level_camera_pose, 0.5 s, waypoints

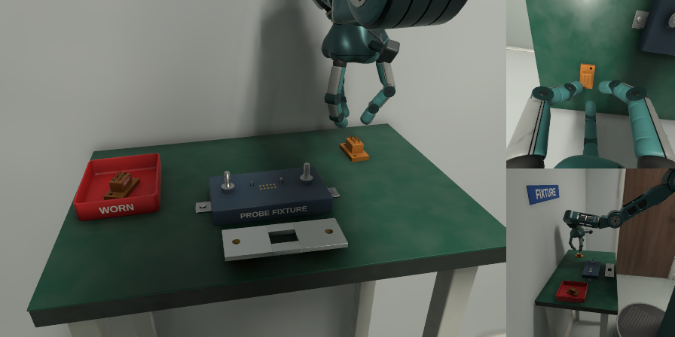R 150 255 634, 1 100 -1, -97 2 24, 31, tips 0 -23 153, 21 12 152, -20 12 152. Base. Camera 326, -2 48 88, 100 4 0
R537564408501600499403502524031t500500500i500500500m500500500 B500500500

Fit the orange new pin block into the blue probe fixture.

R540567409500600500406500534031
